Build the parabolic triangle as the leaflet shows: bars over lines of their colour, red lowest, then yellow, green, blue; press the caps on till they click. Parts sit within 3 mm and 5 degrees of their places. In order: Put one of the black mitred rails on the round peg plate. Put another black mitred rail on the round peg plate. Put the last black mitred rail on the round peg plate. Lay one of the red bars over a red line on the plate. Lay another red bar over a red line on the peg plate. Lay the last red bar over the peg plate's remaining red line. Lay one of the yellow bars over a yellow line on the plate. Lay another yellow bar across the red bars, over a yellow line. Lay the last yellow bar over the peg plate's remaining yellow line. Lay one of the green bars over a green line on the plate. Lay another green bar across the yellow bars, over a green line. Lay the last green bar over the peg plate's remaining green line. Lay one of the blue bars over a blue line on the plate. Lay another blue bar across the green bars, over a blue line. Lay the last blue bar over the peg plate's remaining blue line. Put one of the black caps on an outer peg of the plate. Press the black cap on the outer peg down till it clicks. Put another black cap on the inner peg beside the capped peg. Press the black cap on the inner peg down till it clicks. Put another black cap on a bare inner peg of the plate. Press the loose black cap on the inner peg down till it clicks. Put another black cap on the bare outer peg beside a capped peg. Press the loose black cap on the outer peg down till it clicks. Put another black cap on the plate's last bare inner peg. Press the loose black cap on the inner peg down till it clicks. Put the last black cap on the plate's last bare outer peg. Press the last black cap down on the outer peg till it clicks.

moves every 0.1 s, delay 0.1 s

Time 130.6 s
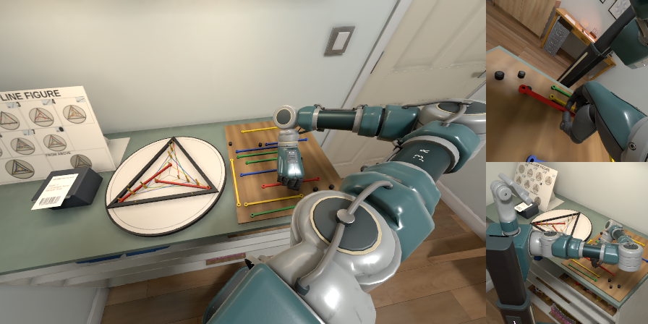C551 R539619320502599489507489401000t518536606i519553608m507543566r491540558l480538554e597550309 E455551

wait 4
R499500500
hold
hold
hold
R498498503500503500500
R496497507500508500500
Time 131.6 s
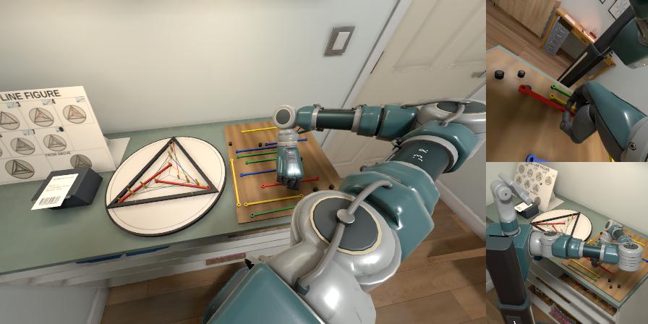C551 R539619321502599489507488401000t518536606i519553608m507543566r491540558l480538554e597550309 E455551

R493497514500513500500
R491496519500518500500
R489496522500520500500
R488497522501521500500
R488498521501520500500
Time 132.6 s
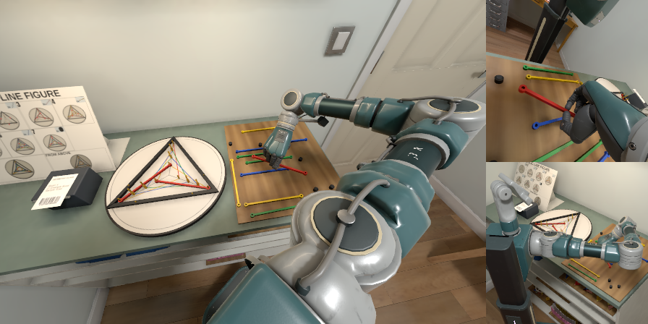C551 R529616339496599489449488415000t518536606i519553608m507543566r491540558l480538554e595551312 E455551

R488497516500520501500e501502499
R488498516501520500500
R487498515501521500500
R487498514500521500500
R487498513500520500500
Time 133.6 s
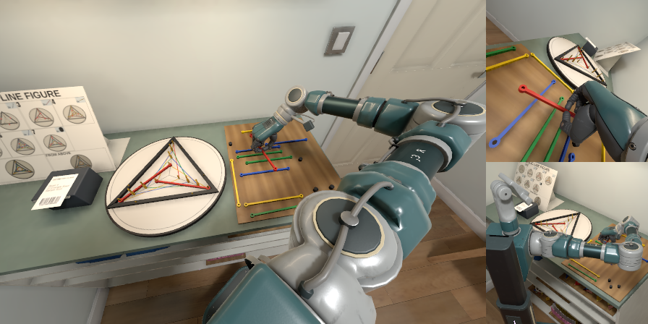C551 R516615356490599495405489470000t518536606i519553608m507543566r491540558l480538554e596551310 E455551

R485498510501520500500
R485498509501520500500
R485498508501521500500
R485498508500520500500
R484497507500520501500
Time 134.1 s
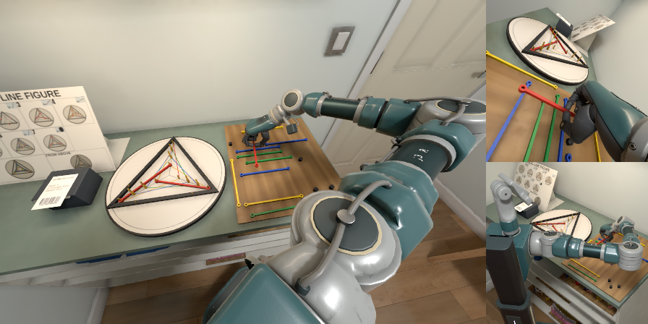C551 R508615361489599499401489506000t518536606i519553608m507543566r491540558l480538554e596550310 E455551

R484498507501521501500
R484498505501521500500
R484498505500520500500e496502506
R483498504500520500500
R483498504500521500500
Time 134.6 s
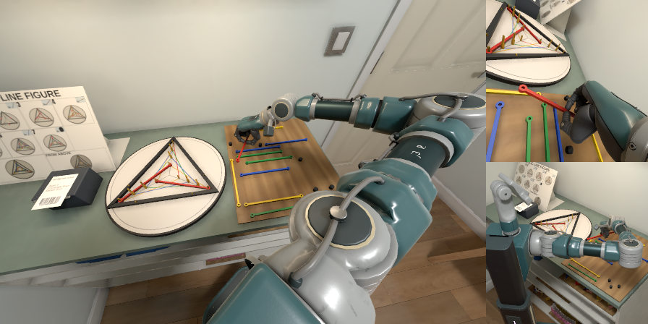C551 R501614366489599502409489541000t518536606i519553608m507543566r491540558l480538554e595549312 E455551

R482498503500521500500
R482498503501521500500
R482498502501521500500
R482498502500521501500
R482498501500521501500
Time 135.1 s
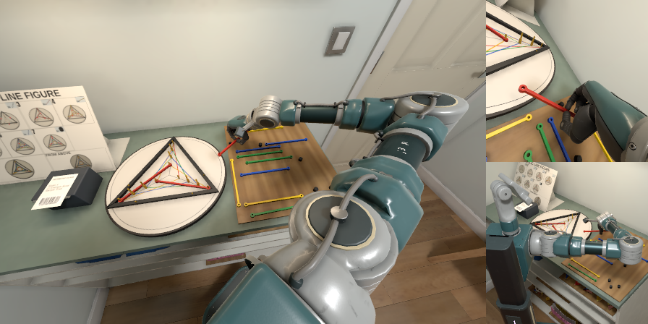C551 R492613368491599506430490570000t518536606i519553608m507543566r491540558l480538554e590551319 E455551

R482498501501521500500
R481498500501521500500
R481498499500520500500
R481498498500520500500
R482498498500521500500e467508521
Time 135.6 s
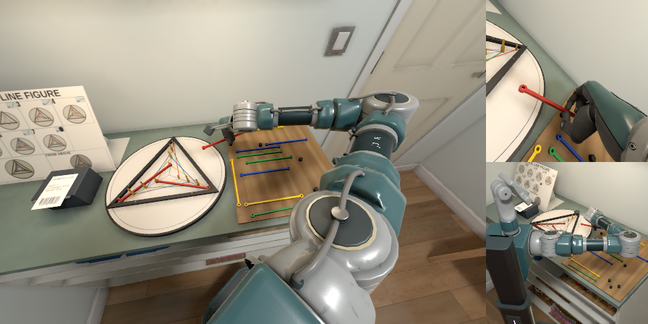C551 R483613369493599509460489591000t518536606i519553608m507543566r491540558l480538554e578556329 E455551

R481499497500521500500e463506521
R481499496500520499500e463508519
R480499495501520499500e460509518
R481499495500521500500e459510515
R480498495500520500500e459508513
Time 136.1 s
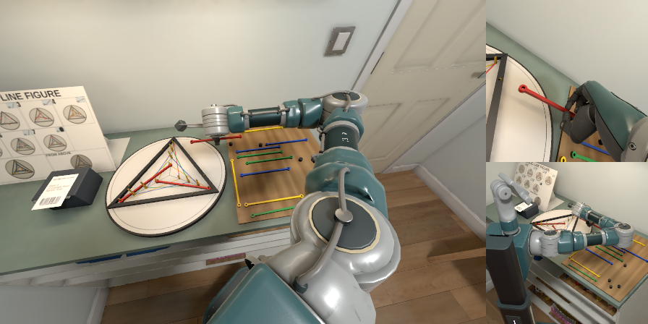C551 R474613368497599511495489599000t518536606i519553608m507543566r491540558l480538554e560561339 E455551

R480499494500520500500
R480499493501520499500
R480499492500521499500
R479499492500521500500e457505504
R479499492500520500500e458495503
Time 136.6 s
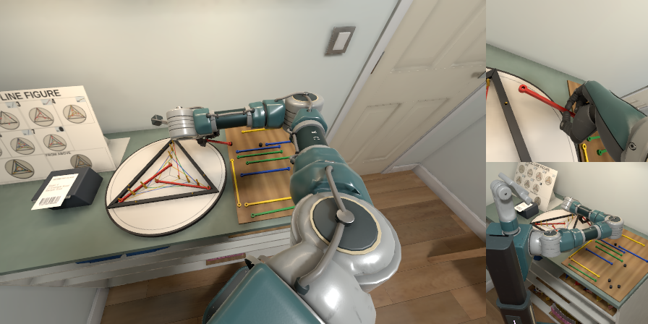C551 R464612365502599511531489594000t518536606i519553608m507543566r491540558l480538554e538565344 E455551

R479499491500520500500e459479503
R479499491500520500500e458470501
R479498490501520500500e458469498
R479497490501521500500e459475495
R479498489500521500500
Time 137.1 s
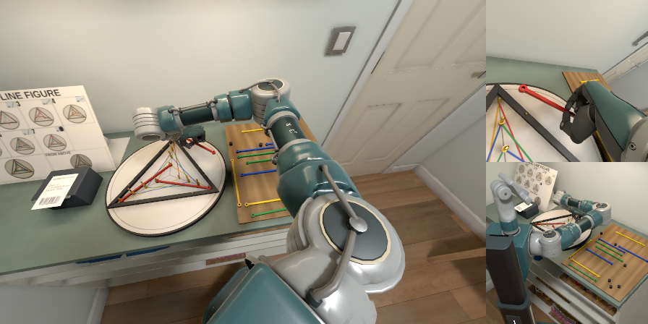C551 R453612361506599510562489577000t518536606i519553608m507543566r491540558l480538554e516555345 E455551

R478499488500520501500
R478500487500520501500e461482487
R478499487500520500500e462483485
R478498487500520500500e462488483
R480500487500519500500e466494483
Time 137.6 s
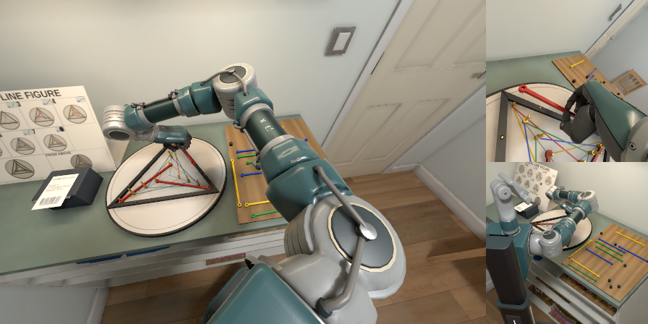C551 R442613356509599507586489550000t518536606i519553608m507543566r491540558l480538554e496547339 E455551

R484501489500515501500e474497486
R490501492500509501500e483500491
R495501496500504500500e491499494
R498500498500502500500e494498496
hold
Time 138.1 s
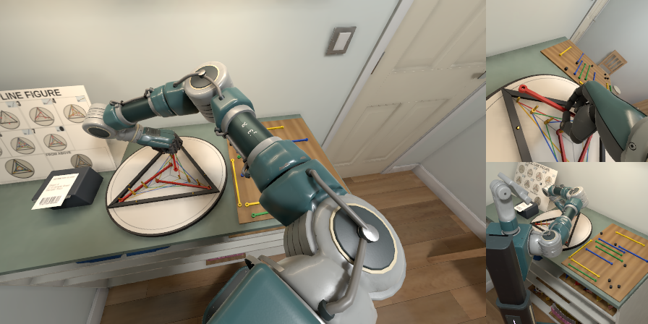C551 R436613351510599505595489529000t518536606i519553608m507543566r491540558l480538554e485545334 E455551

hold
hold
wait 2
R501499498
hold
R501499498
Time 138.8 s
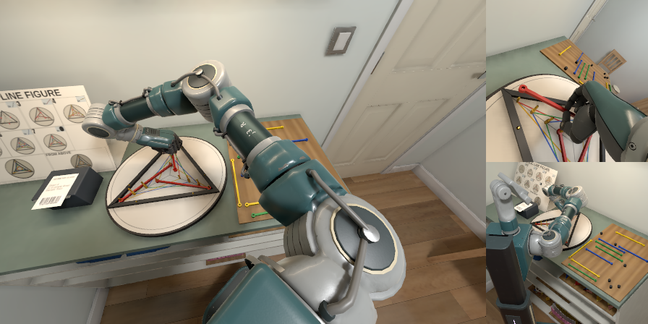C551 R435613351510599505595489528000t518536606i519553608m507543566r491540558l480538554e484544333 E455551

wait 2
R500500499499500500500
R499502499e495498497
R499507498e493498496
R499512498e493498495
R500515499e492500495
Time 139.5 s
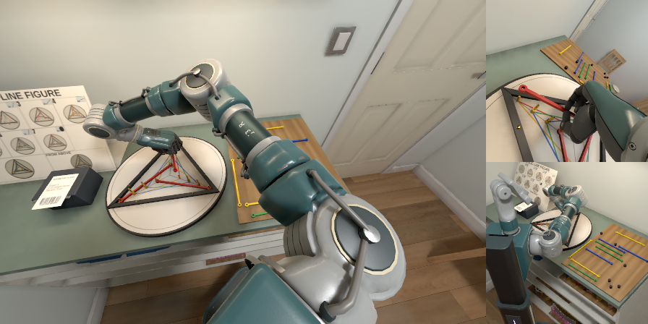C551 R435615351510599504595489528000t518536606i519553608m507543566r491540558l480538554e483544333 E455551

R501514499e492502496
R500510499
R500506499
R500504499
R501504499
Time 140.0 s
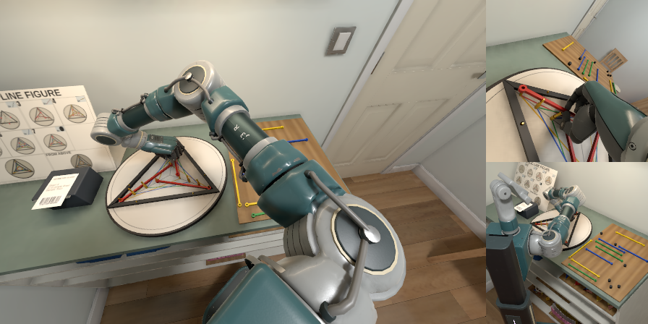C551 R435621351510599504595489528000t518536606i519553608m507543566r491540558l480538554e481544331 E455551

hold
R500501499
hold
hold
R500504499
R500508499
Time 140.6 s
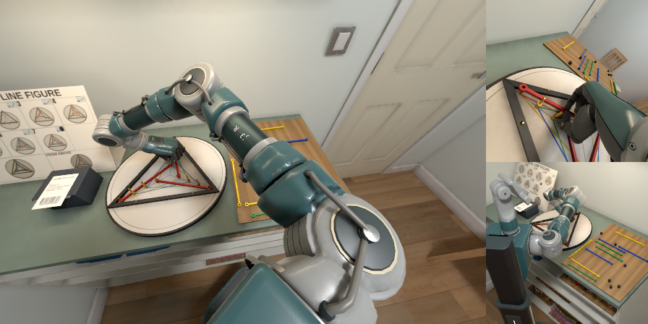C551 R435622351510599504595489528000t518536606i519553608m507543566r491540558l480538554e481545331 E455551

R500511499
R500509499
R500505499
hold
hold
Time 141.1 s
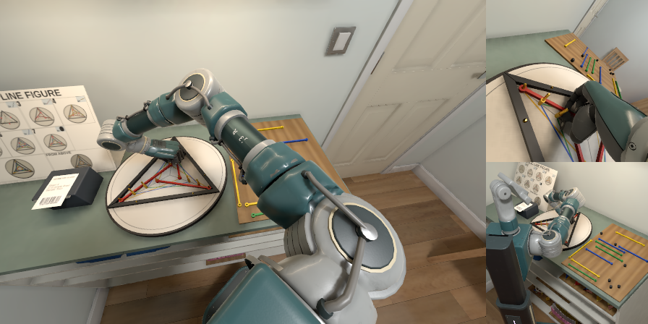C551 R435626351510599504595489528000t517536606i519553609m507543566r491540558l479538554e480548331 E455551

Rt502514492i503487491l499500500
Rt501505498i501495498l499500500
Rt500499500i500501500l501500500
Rt500498500l501500500
Rt500497500i500502500
Rt500497500i499503500
Rt500494502i499508500m500500501r500500501l500500501
Rt500493502i499508499m500500504r500500503l500500503
Rt500494501i499505499m499500505r500500504
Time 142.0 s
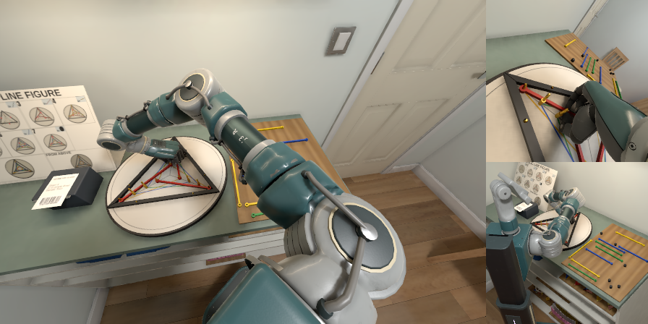C551 R435626351510599504595489528003t517533606i518557609m507543566r491540558l479538554e480548331 E455551

Rt500495500m499500506
Rr499500502l500500501
Rr499500502l500500501
Ri500499500
Rt501499501r500500502l500501501
Rr500500502
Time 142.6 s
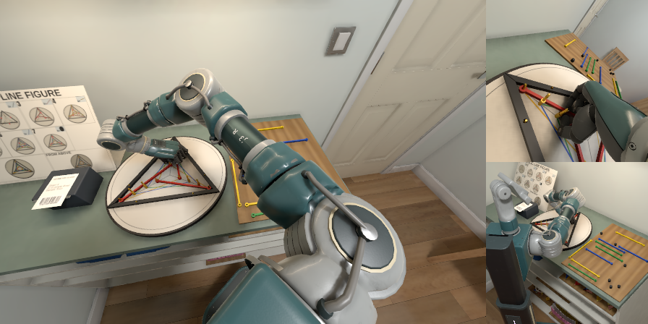C551 R435626351510599504595489528010t517528606i518562608m506543573r490540564l479538558e480547331 E455551

Rt500500501m500501501l500501501
hold
R500496499t500500501r500501501l500500501
R500491499
R500483498t500501501
R500477498t500503500
R501469498t500504500
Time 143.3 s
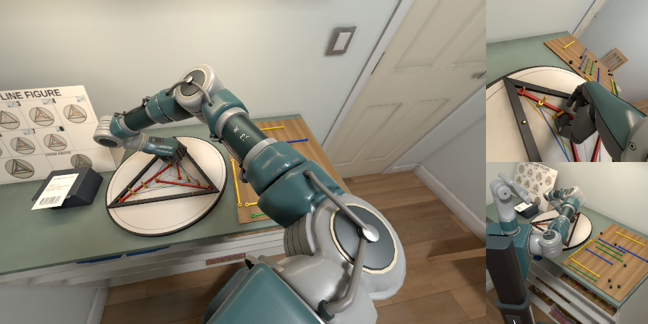C551 R435622351510599504595489528009t518529607i518562608m506544574r490540566l478539559e481546331 E455551

R502468499t500503499e505481500
R507480502500497500500
R515496507500493499500
R528503514500487499500
R539501520500483500500
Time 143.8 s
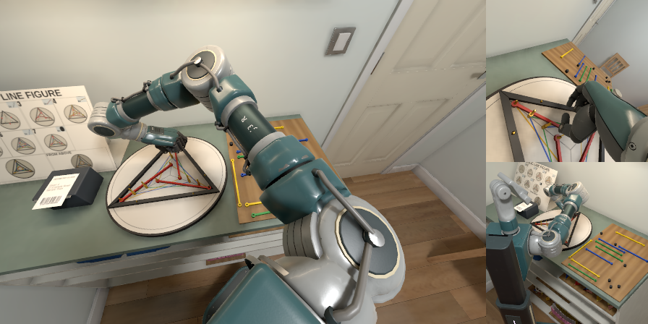C551 R440613353510599504593489535006t518532606i518562608m506544574r490540566l478539559e486538333 E455551

R545500523500481500500e549486518
R544501523500480500500e550486514
R543502522500480500500
R543502522500480500500
R544502522500480500500e562507510
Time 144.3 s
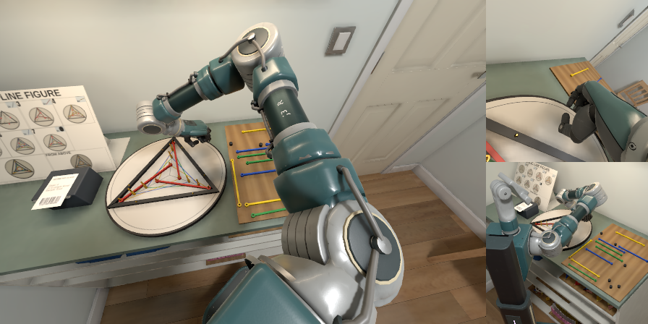C551 R461614366507599507576490564006t518532606i518562608m506544574r490540566l478539559e510532341 E455551

R544503522500480500500e567520508
R545504522500481500500e568526503
R544504523501481500500e570527496
R544503523501480500500e569525489
R544504522501480500500e566524483
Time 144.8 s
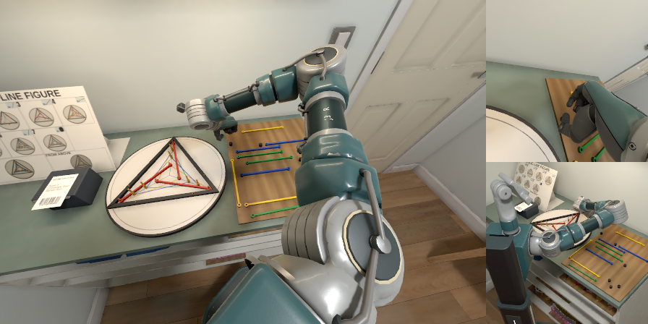C551 R483616378504600509549490587006t518532606i518562608m506544574r490540566l478539559e544540343 E455551

R544504522500480499500e562522478
R544504523500480499500
R545504523501480500500
R544505523501481501500
R544506522501481500500
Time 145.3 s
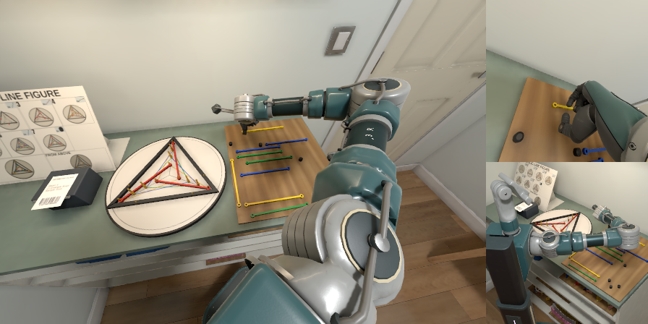C551 R505618391501599510515490598006t518532606i518562608m506544574r490540566l478539559e574551332 E455551

R541507521500481500500
R533507516500485500500
R522505511501490501500
R510502505
hold
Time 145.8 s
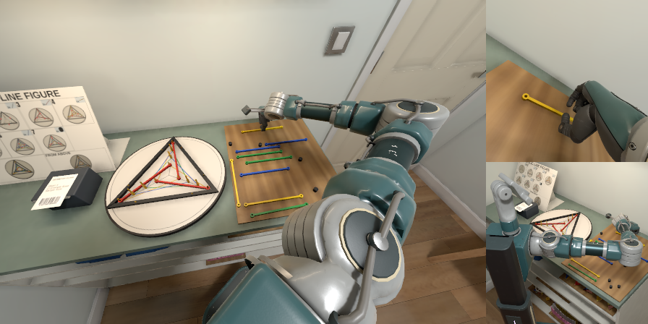C551 R521621400497599510490489599006t518532606i518562608m506544574r490540566l478539559e589556319 E455551

R499499499500500500500
hold
hold
R503506499
R505513499500501499500
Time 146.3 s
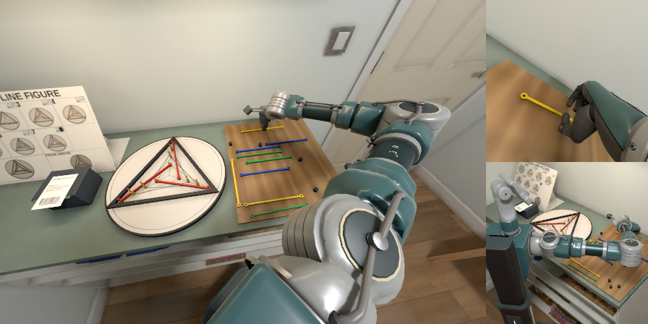C551 R522621400497599510490490599006t518532606i518562608m506544574r490540566l478539559e589556319 E455551

R504515499
R501512499
R501509499
R500506498
hold
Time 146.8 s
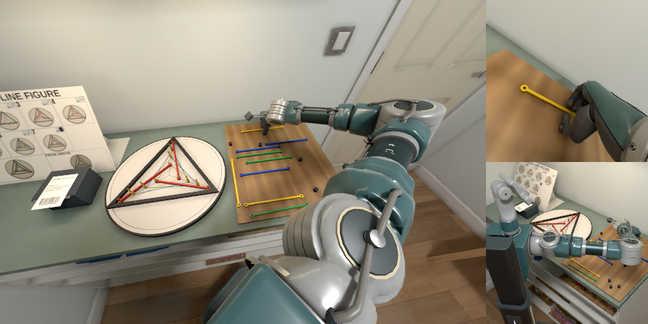C551 R523628400498599510491490599006t518532606i518562608m506544574r490540566l478539559e588556320 E455551

hold
R500500499
Rt500499501
Rt500500501i500497500
Rt500503501i501495500
Rt500504501
Ri500495500
Ri500495500
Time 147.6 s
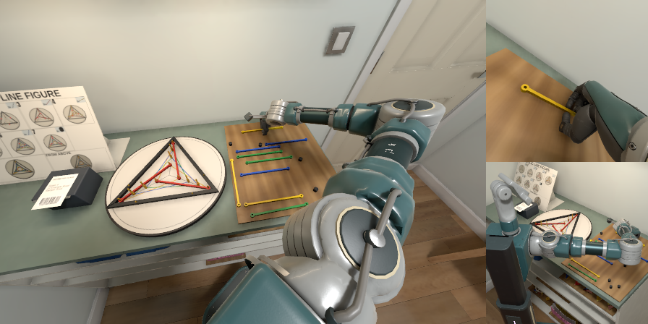C551 R523628400498599510490490599002t517534606i519558608m506544574r490540566l478539559e588556320 E455551

Rt500502500i500495500
Ri501495499
Rt501501499i501497498
Rt501508495i502491494m500500498r500500498l501501498
Rt502515490i503486489m500500497r500500497
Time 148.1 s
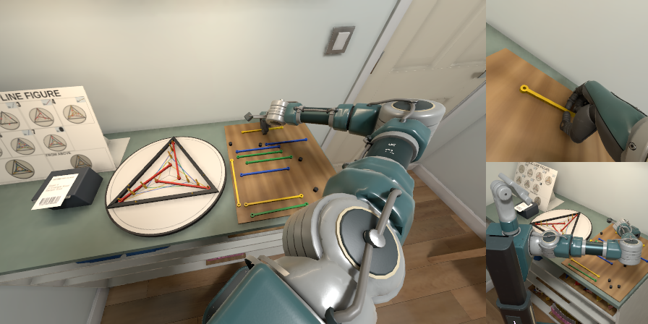C551 R523628400498599510490490599000t517536606i519554608m506544574r490540566l478539559e588556320 E455551

Rt502517490i503484489m500500497l501501497
Rt502518489i503483488m500500497r500500497
Rm500500497r500500497l501500498
Rm500500497l500500498
Rm500500497r500500497l500500498
Rl501498499
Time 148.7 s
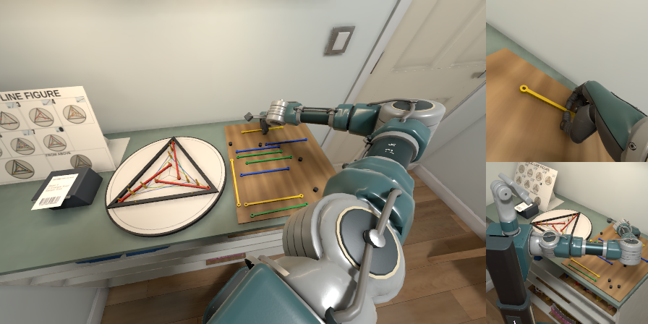C551 R523628400498599510490490599000t518537606i519553608m506544568r490540561l479540555e588556320 E455551

Rm500500498
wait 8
R500498499
R500495499
R500491499
R500487498
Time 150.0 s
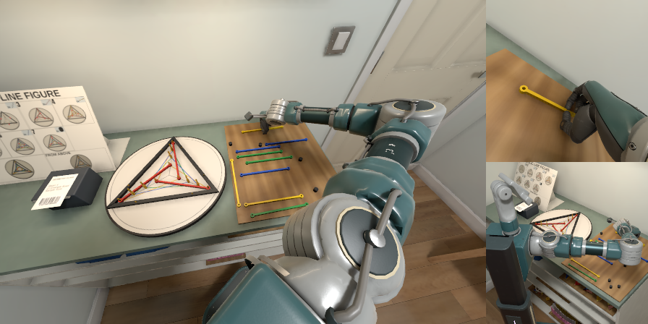C551 R523627400498599510490490599000t518537606i519553608m506544566r490540559l480538554e588556320 E455551

R500486498
R500485498
R500486499
R499488499
R499492499
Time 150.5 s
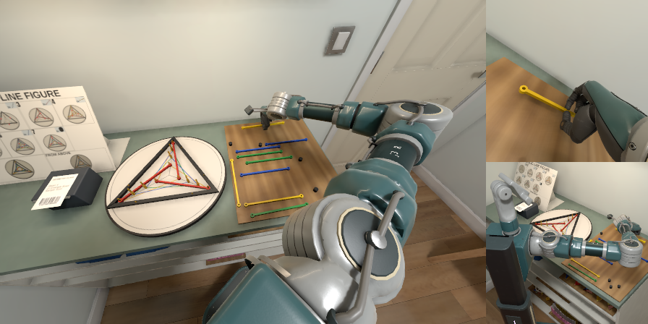C551 R523620400498599510490490599000t517537606i519553608m506544566r490540559l480538554e590556318 E455551

hold
hold
hold
R492497494500497500500
R482495489500493500500
R467493483500488501500
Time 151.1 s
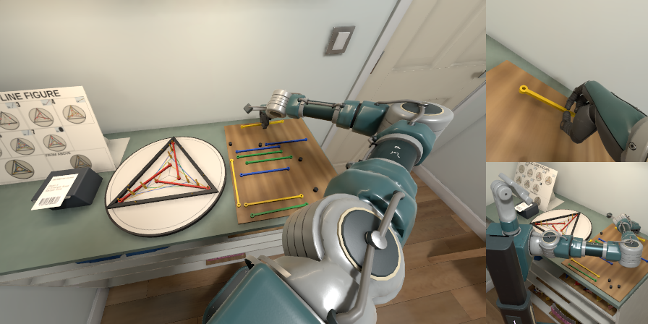C551 R521619399498599510488490599000t517537606i519553608m506544566r490540559l480538554e590556318 E455551

R457492478500484501500
R451493475500481500500
R450494474500480500500
R449494474500480500500
R450495475500481500500
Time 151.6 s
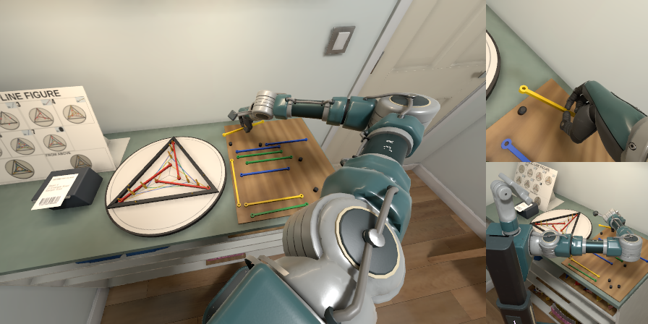C551 R498616388494599509459490591000t517537606i519553608m506544566r490540559l480538554e585555323 E455551

R450495475500481500500
R450495475500481501500
R450496474500481501500
R450496474500481501500
R450496474500480500500
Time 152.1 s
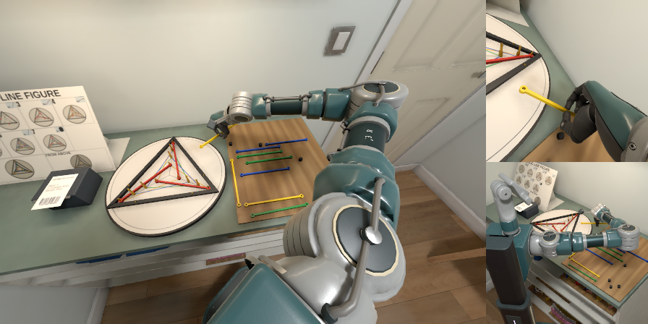C551 R473614375492599506431490572000t517537606i519553608m506544566r490540559l480538554e574552332 E455551

R451497475500480500500e465483517
R451497475500481500500e461481517
R450495475500481501500e460485515
R450498474499481501500e459492513
R451498475500481501500e457493511
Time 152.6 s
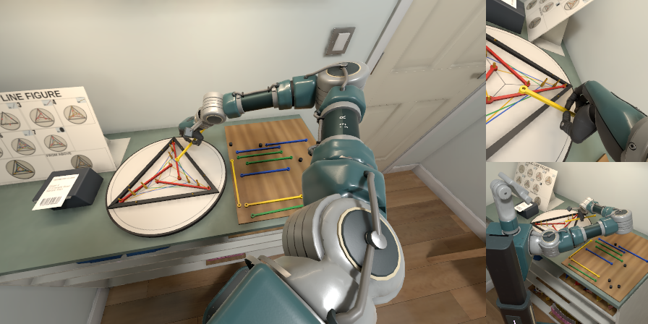C551 R447613362490599502411490544000t517537606i519553608m506544566r490540559l480538554e556546341 E455551

R451499475500481500500e457494509
R453499476500482500500e457497507
R464501481500486501500e467500504
R477503487500491501500e480502502
R490502493e490503501
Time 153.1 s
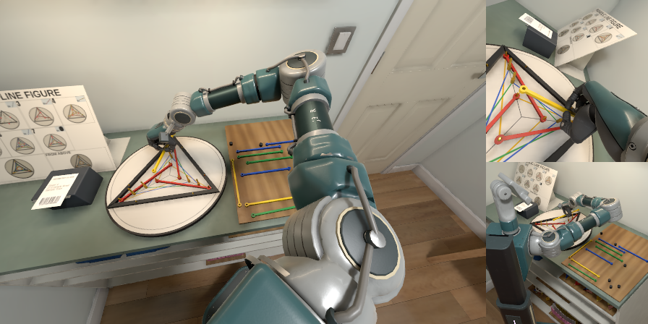C551 R426613352489599499402490516000t517537606i519553608m506544566r490540559l480538554e535542345 E455551

R496501496500498500500
hold
hold
hold
R499500499
R499501499
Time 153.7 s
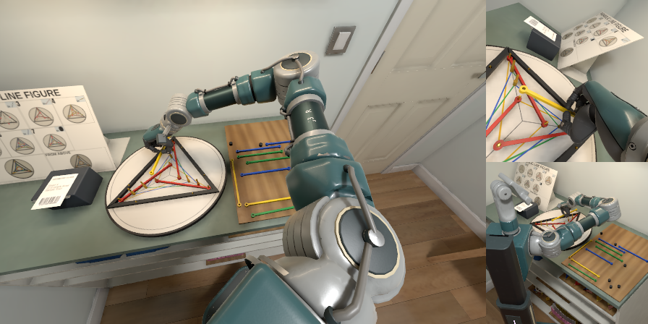C551 R424614351489599498401490513000t517537606i519553608m506544566r490540559l480538554e532543345 E455551

R499505498500501500500
R500510498
R501513498
R501512499
R500509499
